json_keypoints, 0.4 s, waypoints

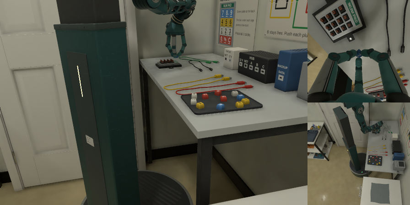R 404 75 79, 0 -1 -100, 0 -100 1, 15, tips 0 -15 153, 14 8 152, -14 8 153. Base. Camera -521 -652 269, 67 65 -36, 68 -73 -4
{"arm": {"points": [404.2, 76.4, 198.7, 403.8, 92.7, 78.5, 403.8, 57.6, 78.9], "thumb": [0.0, -15.1, 152.6], "index": [13.9, 8.0, 152.2], "middle": [-14.1, 8.1, 152.6]}, "base": [0.0, 0.0, 0.000]}

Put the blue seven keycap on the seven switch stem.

{"arm": {"points": [458.3, 147.9, 195.5, 461.6, 158.2, 75.6, 455.6, 138.6, 75.5], "thumb": [0.0, -12.2, 151.3], "index": [10.9, 7.0, 151.2], "middle": [-9.5, 5.4, 150.3]}}
